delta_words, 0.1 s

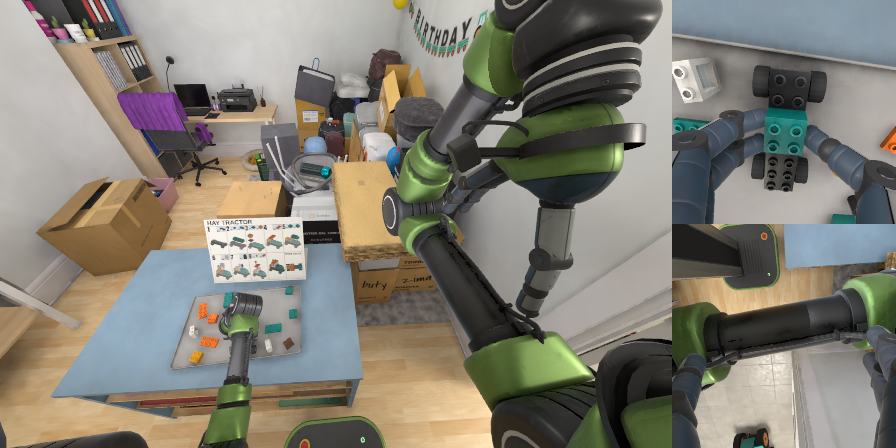R 179 202 175, 0 100 0, -8 0 100, 126, tips 0 -75 146, 12 74 147, -12 74 147. L -331 869 298, 3 100 1, -99 3 -17, 25, tips 0 22 144, 12 -20 146, -12 -20 146. Base. Camera 1703, 0 70 72, 100 0 0

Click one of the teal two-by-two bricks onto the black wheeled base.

R left 1 away 1 L down 7 near 1 tipaway 0 close 15t500481492i500516495m500516495 B500500500
